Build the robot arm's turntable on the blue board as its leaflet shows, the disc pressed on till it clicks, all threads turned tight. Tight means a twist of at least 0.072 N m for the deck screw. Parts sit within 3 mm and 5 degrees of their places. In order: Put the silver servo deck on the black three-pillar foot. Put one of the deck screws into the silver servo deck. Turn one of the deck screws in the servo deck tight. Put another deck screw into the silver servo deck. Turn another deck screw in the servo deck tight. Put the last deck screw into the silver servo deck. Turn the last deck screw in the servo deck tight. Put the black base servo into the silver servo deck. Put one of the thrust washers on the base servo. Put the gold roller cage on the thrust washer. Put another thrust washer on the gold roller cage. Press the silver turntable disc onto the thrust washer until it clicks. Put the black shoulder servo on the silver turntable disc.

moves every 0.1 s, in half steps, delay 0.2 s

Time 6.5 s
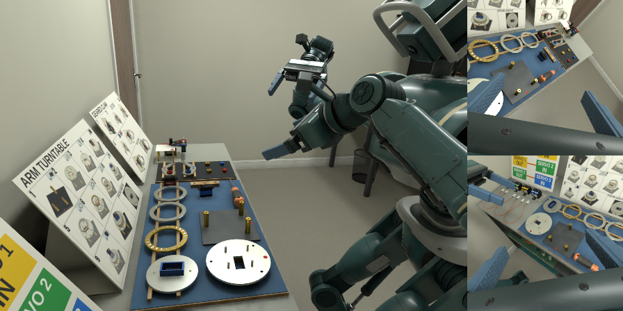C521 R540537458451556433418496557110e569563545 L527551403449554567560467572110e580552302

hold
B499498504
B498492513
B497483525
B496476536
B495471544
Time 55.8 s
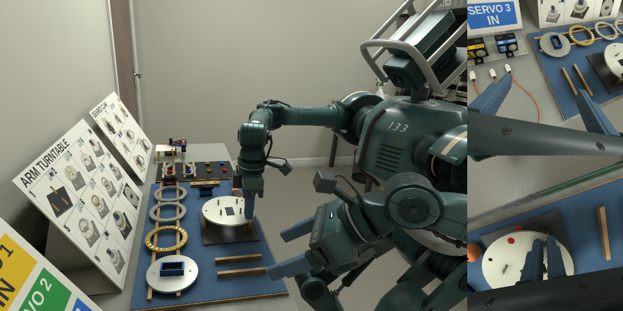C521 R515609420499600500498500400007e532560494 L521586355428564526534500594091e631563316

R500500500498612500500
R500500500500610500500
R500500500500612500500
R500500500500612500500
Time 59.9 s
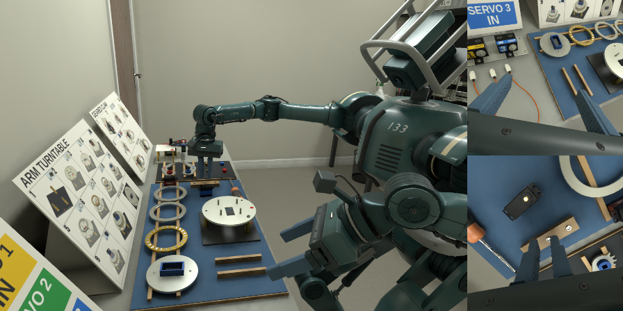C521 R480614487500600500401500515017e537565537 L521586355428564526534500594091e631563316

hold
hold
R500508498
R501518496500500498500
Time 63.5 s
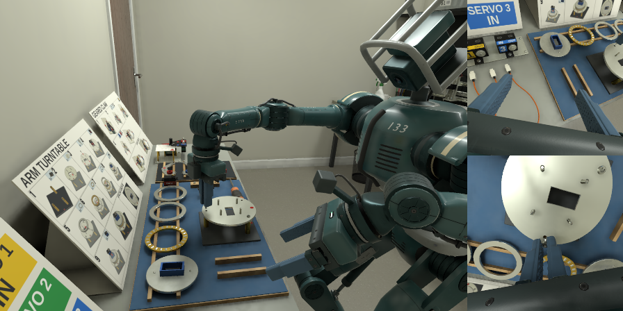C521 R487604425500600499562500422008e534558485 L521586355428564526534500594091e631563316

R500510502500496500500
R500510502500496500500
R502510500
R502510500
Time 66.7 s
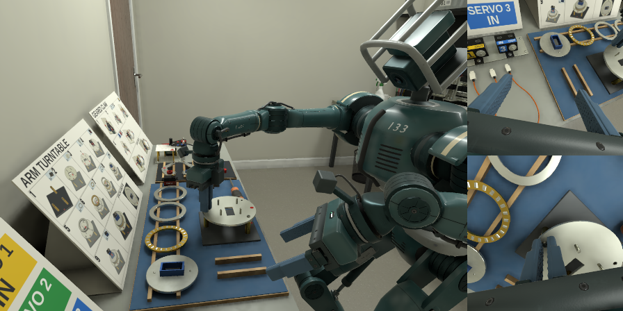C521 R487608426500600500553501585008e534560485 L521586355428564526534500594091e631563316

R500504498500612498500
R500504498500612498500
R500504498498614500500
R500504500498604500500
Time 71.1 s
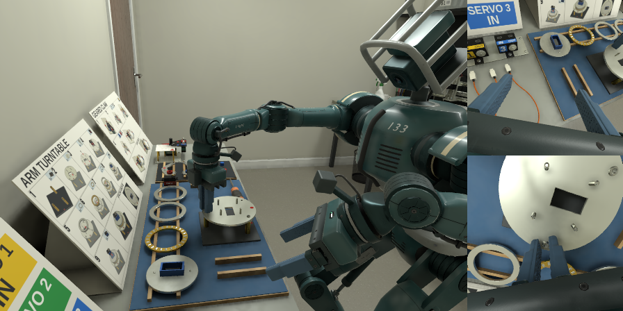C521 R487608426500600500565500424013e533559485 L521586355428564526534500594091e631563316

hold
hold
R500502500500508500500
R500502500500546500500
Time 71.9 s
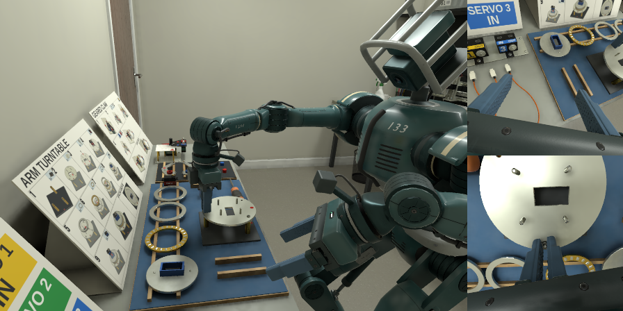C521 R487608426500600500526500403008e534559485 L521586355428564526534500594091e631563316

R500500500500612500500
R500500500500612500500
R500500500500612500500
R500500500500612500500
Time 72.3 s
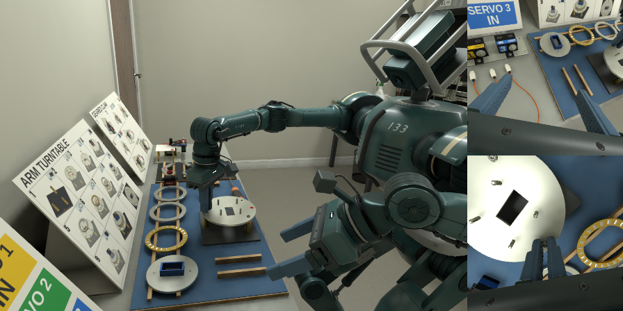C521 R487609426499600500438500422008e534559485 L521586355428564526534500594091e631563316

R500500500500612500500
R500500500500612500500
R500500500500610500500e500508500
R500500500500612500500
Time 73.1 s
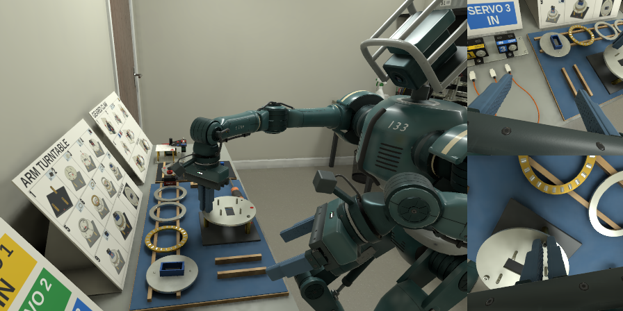C521 R487609426500600500422500562008e534560485 L521586355428564526534500594091e631562316

R500500500500612500500
R500500500500612500500
R500500500500612500500
R500500500500610500500
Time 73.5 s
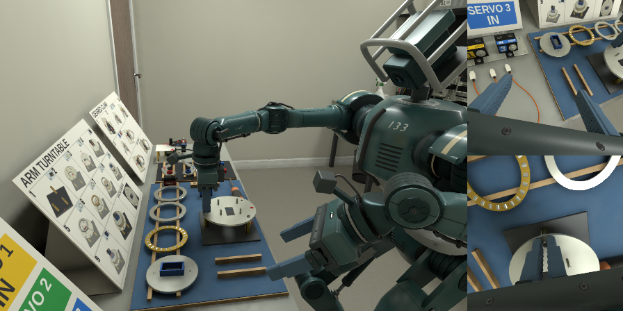C521 R487609426500600500505500600008e534561485 L521586355428564526534500594091e631562316

R500500500500610500500
R500500500500612500500
R500500500500612500500
R500500500500612500500
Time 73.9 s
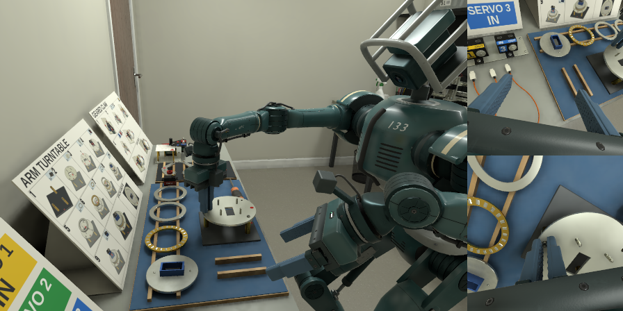C521 R487609426500600500577500564008e534561485 L521586355428564526534500594091e631562316

R500500500500612500500
R500500500500610500500
R500500500500602500510
R500500500500566500505
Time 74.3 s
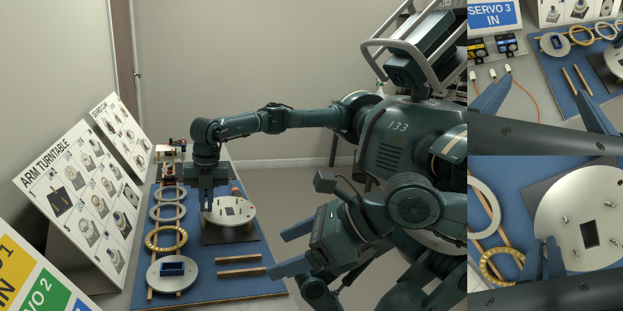C521 R487609426500600500599500486008e534561485 L521586355428564526534500594091e631562316

R500500500500526500500
hold
hold
hold
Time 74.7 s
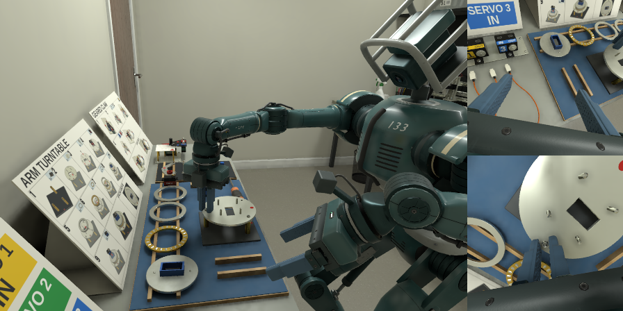C521 R487609426500600500591500458013e534561485 L521586355428564526534500594091e631562316

R500500500500452500500
R500500500500406500500
R500500500500390500500
R500500500500388500500
R500500500500388500500
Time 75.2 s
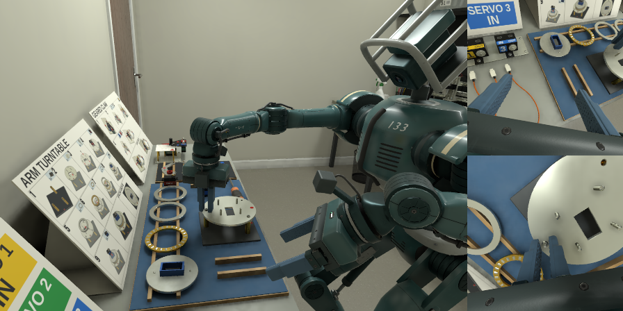C521 R487609426500600500600500490013e534561485 L521586355428564526534500594091e631562316

R500500500500388500500
R500500500500390500500
R500500500500390502500
R500498500500388502500
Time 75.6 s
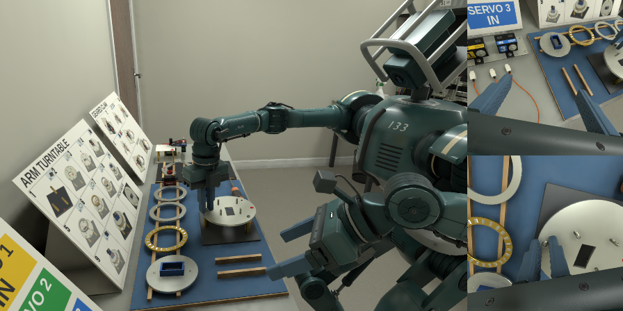C521 R487609426500600500574500568013e534560485 L521586355428564526534500594091e631562316

R500498500500388500500
R500500500500388500500
R500500500500388500500
R500500500500390500500
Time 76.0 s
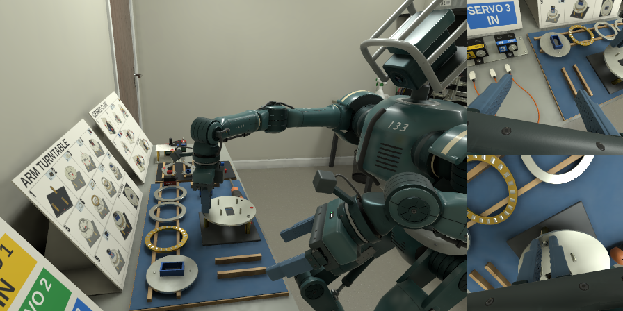C521 R487608426500600500489500599013e533560485 L521586355428564526534500594091e631562316

R500500500500390500500
R500500500500388500500
R500500500500388500500
R500500500500386500500
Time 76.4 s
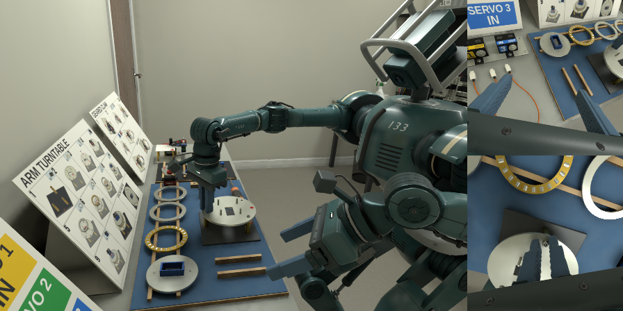C521 R487609426500600500419500559013e533560485 L521586355428564526534500594091e631562316

R500500500500388502500
R500500500500390502500
R498500500500388500500
R500500500500388500500
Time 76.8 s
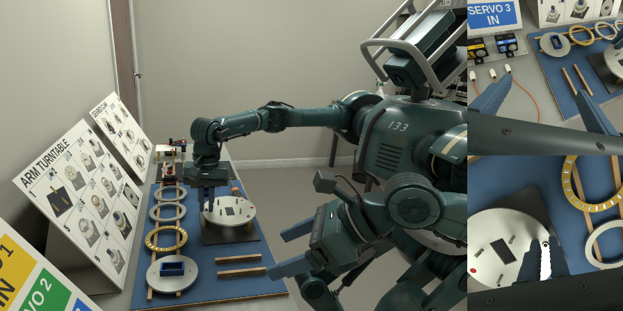C521 R487609426499600500402499479013e533560486 L521586355428564526534500594091e631562316

R500500500500388500500
R500500500502390500500
R500500500502388500500
R500500500500388500500
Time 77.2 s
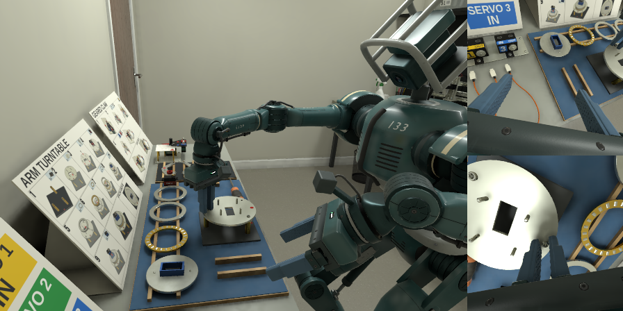C521 R487609426499600499450499414013e533559486 L521586355428564526534500594091e631562316

R500500500500390500500
R500500500500390500500
R500500500500396500500
R500500500500434500500
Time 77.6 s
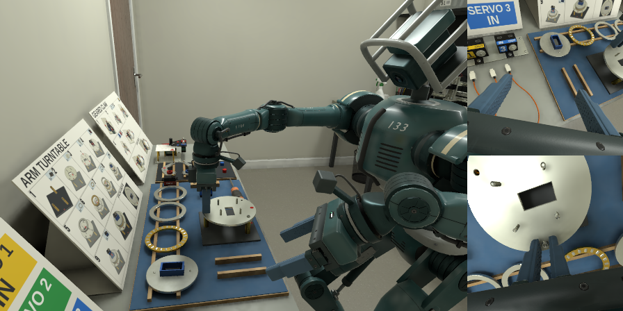C521 R487609426499600499531500405013e533559486 L521586355428564526534500594091e631562316

hold
hold
R500500500502500500487
hold
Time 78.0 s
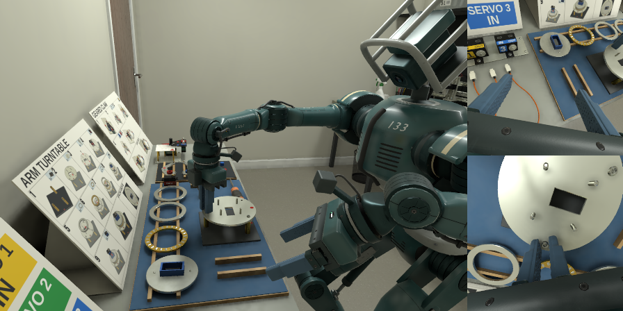C521 R487609426500600499565500424013e533559486 L521586355428564526534500594091e631562316

R500500500500500500500
hold
R500500500500508500500
R500500500500546500500
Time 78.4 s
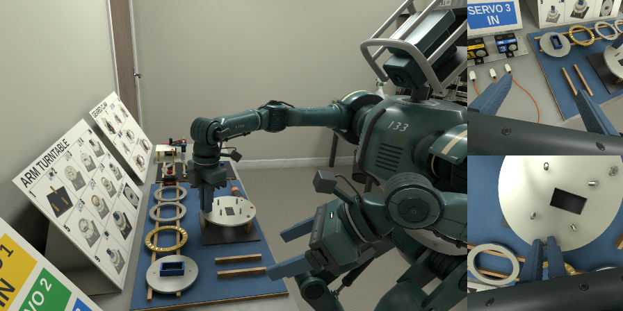C521 R487609426499600500565500424008e533559485 L521586355428564526534500594091e631562316

R500500500500588500500
R500500500500608500500
R500500500500612500500
R500500500498612500500
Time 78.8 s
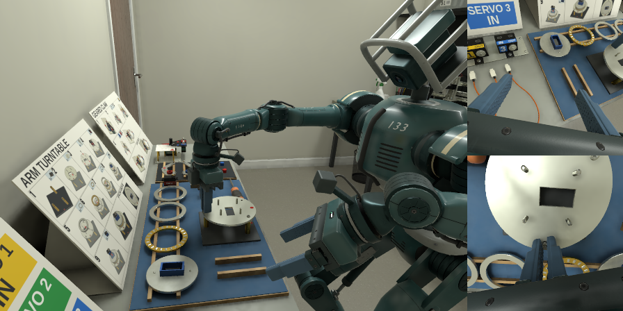C521 R487609426499600500537500407008e533559485 L521586355428564526534500594091e631562316

R500500500498610500500
R500500500500610500500
R500500500500612500500
R500500500500612500500e500508500
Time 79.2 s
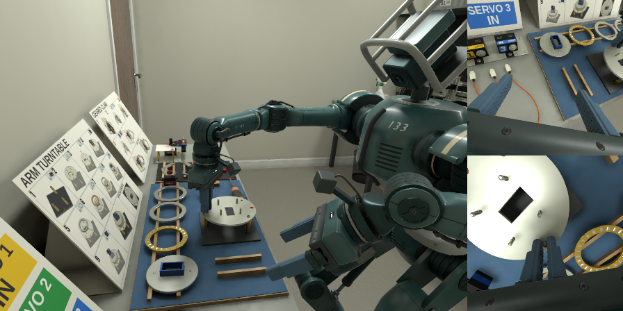C521 R487609426500600500446499416008e533559485 L521586355428564526534500594091e631562316

R500500500500612500500
R500500500500610500500
R500500500500612500500
R500500500500612500500
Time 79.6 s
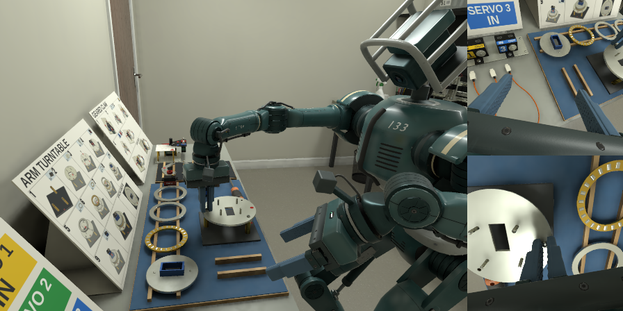C521 R487609426499600500401499484008e534560485 L521586355428564526534500594091e631562316

R500500500500612500500
R500500500500612500500
R500500500500612500500
R500500500500612500500
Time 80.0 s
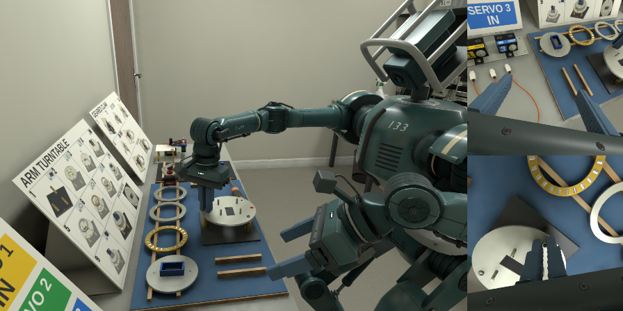C521 R487609426500600500421500562008e534560485 L521586355428564526534500594091e631562316

R500500500500610500500
R500500500500612500500
R500500500500612500500
R500500500500612500500
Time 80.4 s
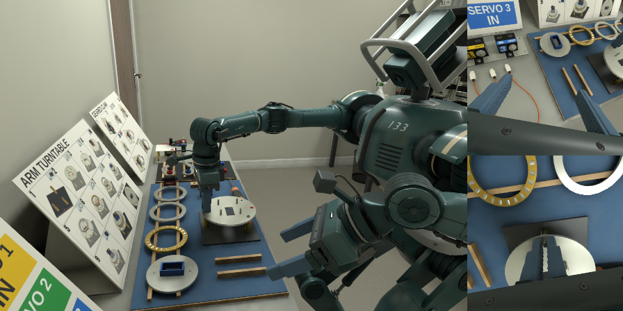C521 R487609426500600500493500600008e534560485 L521586355428564526534500594091e631562316

R500500500500612500500
R500498500500612500500
R500498500500612500500
R500498500500612500500
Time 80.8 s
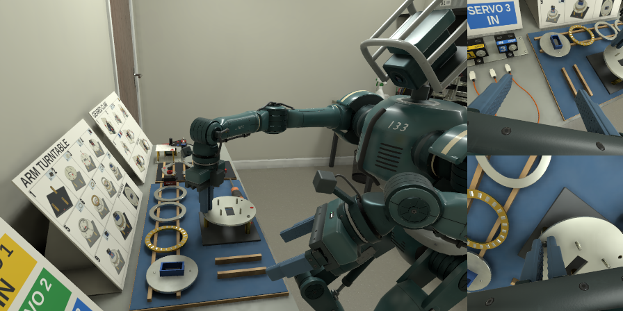C521 R487609426500600500562500579008e534561485 L521586355428564526534500594091e631562316

R500498500500612500500
R500498500500612500500
R500498500500604500510
R500498500500566500505
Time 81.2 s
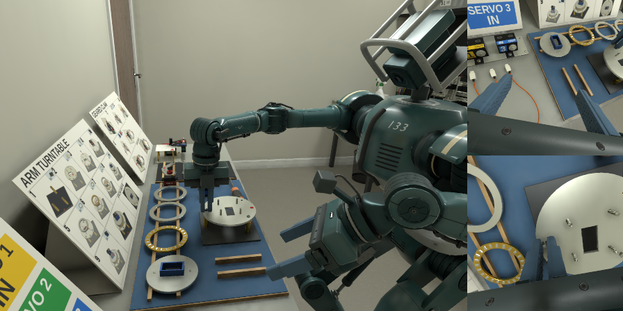C521 R487609426500600500600500497008e534561485 L521586355428564526534500594091e631562316

hold
R500502500500504500500
hold
hold
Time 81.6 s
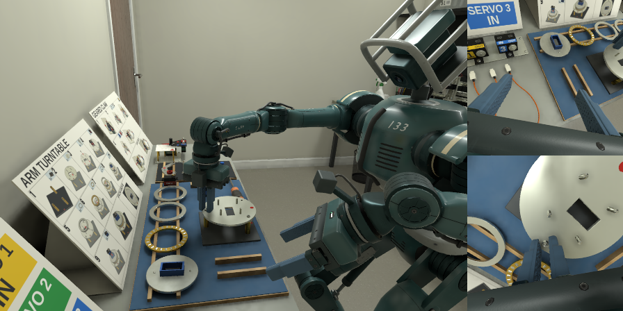C521 R487608426500600500591500458013e534561485 L521586355428564526534500594091e631562316

hold
R502500500500452500500
R500500500500406500500
R500500500500390500500
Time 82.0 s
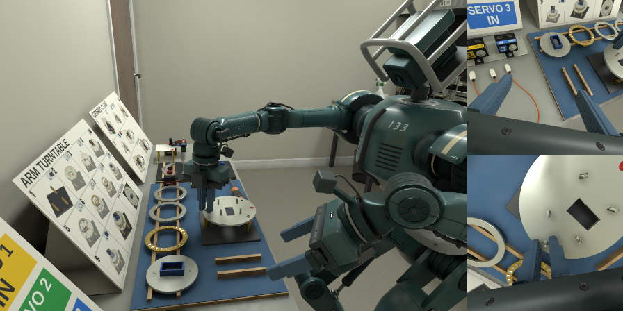C521 R487609426500600500596500470013e533561485 L521586355428564526534500594091e631562316

R500500500500388500500
R500498500500388500500
R500498500500388500500
R500500500500388500500
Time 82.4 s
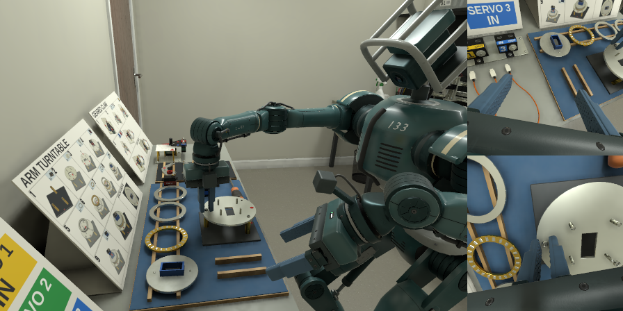C521 R487609426500600500586500551013e533560485 L521586355428564526534500594091e631562316

R500500500500390500500
R500500500500390500500
R500500500500388502500
R500500500500386502500
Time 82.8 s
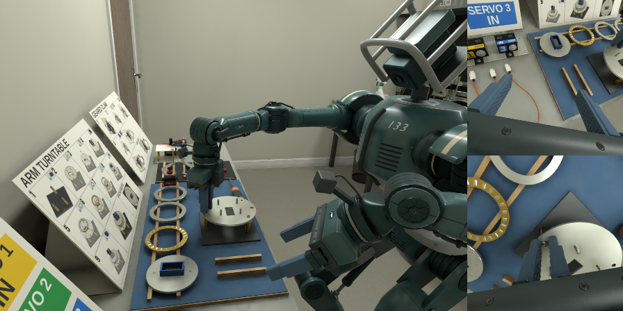C521 R487609426500600500531500595013e534560485 L521586355428564526534500594091e631562316

R500500500500388500500
R500500500500388500500
R498500500500388500500
R498500500500388500500
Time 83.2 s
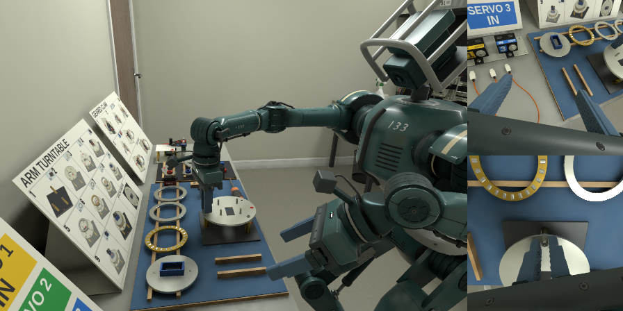C521 R487609426500600500441500581013e533560486 L521586355428564526534500594091e631562316

R500500500500388500500
R500500500500390500500
R500500500500390500500
R500500498500388500500
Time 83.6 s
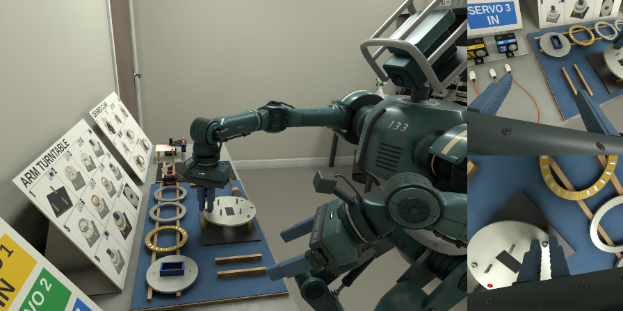C521 R487609426500600500401500511013e534560485 L521586355428564526534500594091e631562316

R500498500500388502500
R500500500500390500500
R500500502500388500500
R500500500500386500500
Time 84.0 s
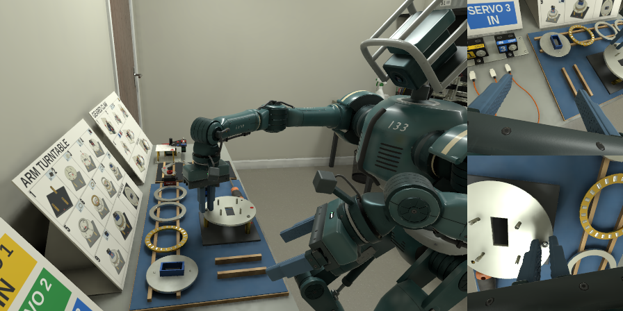C521 R487609426499600500425499434013e533559485 L521586355428564526534500594091e631562316

R500500500500386500500
R500500500500388500500
R500500500500390500500
R500500500500388500500
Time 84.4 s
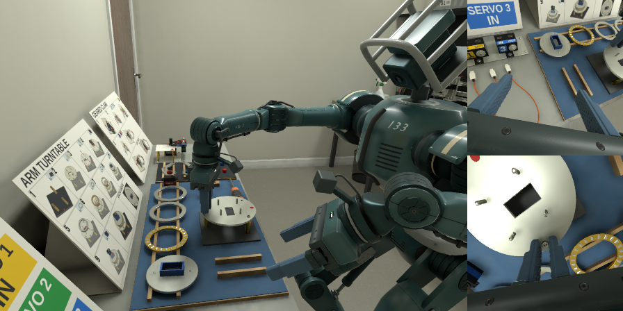C521 R487609426500600499500499400013e533559486 L521586355428564526534500594091e631562316

R500500500502396500500
R500500500502436500500
R500500500500476500500
hold
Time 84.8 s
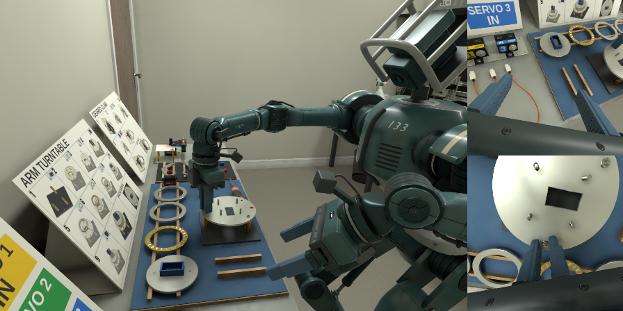C521 R487609426500600500564500423013e534559485 L521586355428564526534500594091e631562316

R500500500500500500487
hold
hold
hold
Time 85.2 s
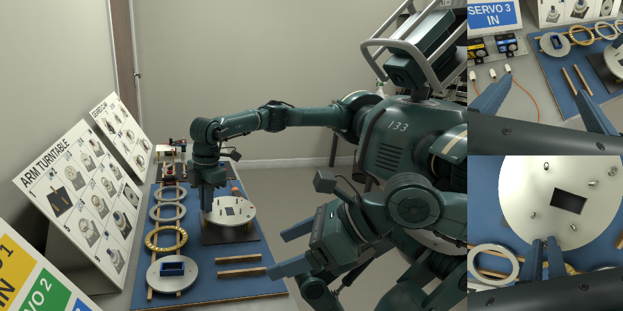C521 R487609426500600500565500424008e534559485 L521586355428564526534500594091e631562316

R500500500500508500500
R500500500500548500500
R500500500500588500500
R500500500500608500500
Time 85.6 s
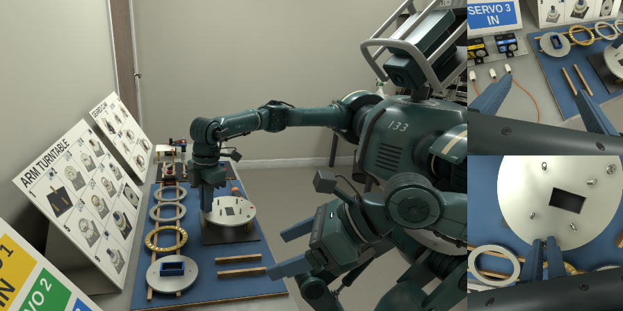C521 R487609426500600500560500420008e534559485 L521586355428564526534500594091e631562316

R500500500500610500500
R500500500500612500500
R500500500500612500500
R500500500500612500500e501510504
